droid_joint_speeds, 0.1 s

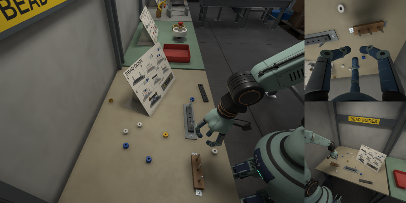R joints 1 -2 126 1 39 -49, 374 -8 188, 16 0 -99, 67 73 11, 26, tips 0 -21 147, 18 10 146, -18 10 146. Torso joints 274. Base. Camera 568 314 703, 3 -70 -71, -100 -4 -1

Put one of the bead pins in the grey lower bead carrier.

[-0.19, 0.49, -0.18, -0.15, 0.05, -0.09, 0.82, 0.000, 0.000, 0.000, 0.000, 0.000, 0.000, 0.000, 0.000, 0.000, 0.000, 0.000, 0.000, 0.00]
